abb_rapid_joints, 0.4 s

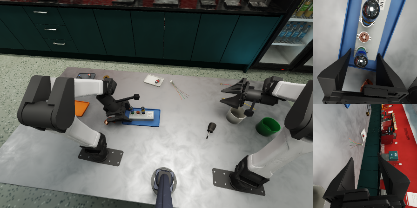R joints -17 11 116 36 16 17, 388 -224 997, 35 90 -27, 11 25 96, 62. L joints -4 -8 142 45 72 96, 280 221 870, 6 -31 -95, -98 -17 0, 66. Camera -86 13 1488, 60 11 -79, 18 -98 0
T_ROB_R: MoveAbsJ [-16.8,11.1,116.3,36.5,16.2,17.4], vmax, fine, tool0;
T_ROB_R: g_MoveTo 61.6;
T_ROB_L: MoveAbsJ [-4.1,-8.4,141.7,44.5,71.9,96.2], vmax, fine, tool0;
T_ROB_L: g_MoveTo 66.5;

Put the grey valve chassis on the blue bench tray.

T_ROB_R: g_MoveTo 61.2;
T_ROB_L: MoveAbsJ [-4.1,-11.1,137.2,53.1,71.9,96.2], vmax, fine, tool0;
T_ROB_L: g_MoveTo 75.0;
